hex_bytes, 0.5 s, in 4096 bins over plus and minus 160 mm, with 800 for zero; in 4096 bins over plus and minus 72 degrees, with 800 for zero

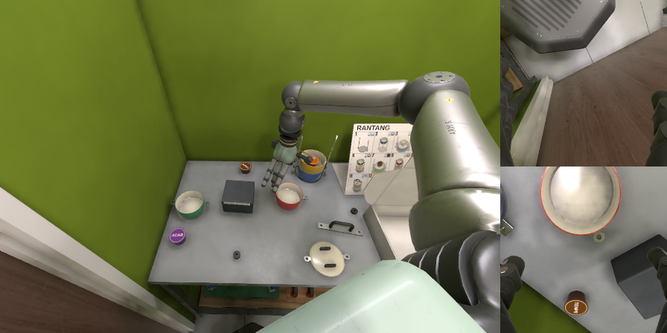R 125 573 526, 0 100 0, -58 0 -82, 118, tips 0 -67 145, 23 102 129, 0 68 147, -23 101 130. L -226 787 -61, 9 98 -20, -52 -12 -85, 126, tips 0 76 145, 23 -74 147, 0 -74 147, -23 -74 147. Base. Head -24 46. Camera 1542, 0 72 70, 100 0 0

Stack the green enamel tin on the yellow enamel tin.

43EC2A8DA8048058020008007E27F68008008008008008008008008007FB800801800800800000800800800800800800800800800800800800800800800800800
